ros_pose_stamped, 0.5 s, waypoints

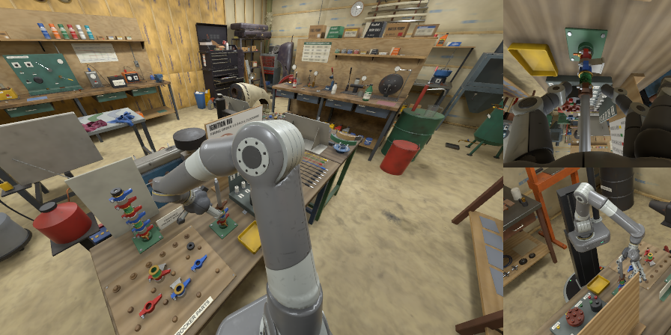R 549 73 161, 24 -47 -85, 91 41 3, 53, tips 0 -40 176, 30 124 157, 0 37 178, -30 125 156. Camera 20 121 770, 73 -33 -60, -41 -91 0
pose: {position: {x: 0.5487, y: 0.0733, z: 0.1607}, orientation: {x: 0.528, y: 0.803, z: -0.138, w: 0.239}}
gripper: {position: 0.0531}
thumb: {thumb_x: 0.0000, thumb_y: -0.0399, thumb_z: 0.1759}
index: {index_x: 0.0303, index_y: 0.1244, index_z: 0.1572}
middle: {middle_x: 0.0000, middle_y: 0.0365, middle_z: 0.1782}
ring: {ring_x: -0.0303, ring_y: 0.1251, ring_z: 0.1565}

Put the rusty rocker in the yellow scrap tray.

pose: {position: {x: 0.5596, y: 0.0476, z: 0.1613}, orientation: {x: 0.527, y: 0.803, z: -0.138, w: 0.239}}
gripper: {position: 0.0362}
thumb: {thumb_x: 0.0000, thumb_y: -0.0310, thumb_z: 0.1759}
index: {index_x: 0.0303, index_y: 0.1245, index_z: 0.1576}
middle: {middle_x: 0.0000, middle_y: 0.0272, middle_z: 0.1782}
ring: {ring_x: -0.0303, ring_y: 0.1243, ring_z: 0.1571}
